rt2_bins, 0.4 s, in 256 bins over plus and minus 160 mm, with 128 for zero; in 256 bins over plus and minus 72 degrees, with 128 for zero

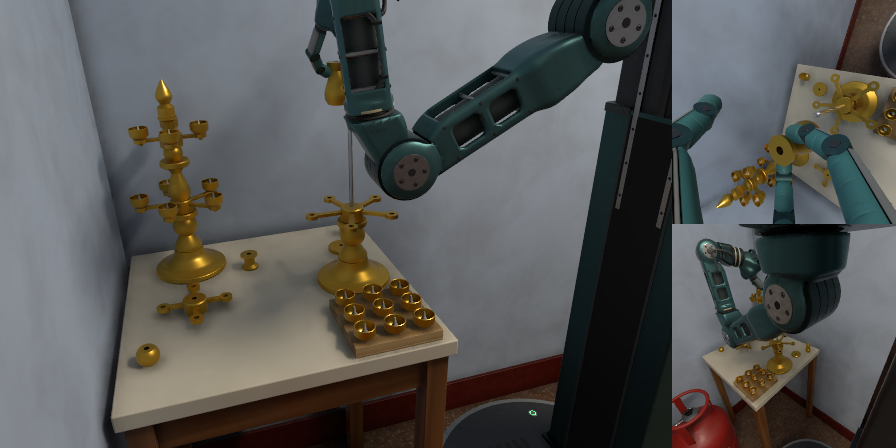R 399 -216 1140, -9 -62 -78, 31 72 -62, 60, tips 0 -78 153, 9 5 154, -22 13 154. Base. Camera 663 656 1252, -25 -88 -41, -96 28 -3

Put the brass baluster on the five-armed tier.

0 114 124 119 128 128 128 178 128 128 128 128 128 128 128 128 128 128 128 128
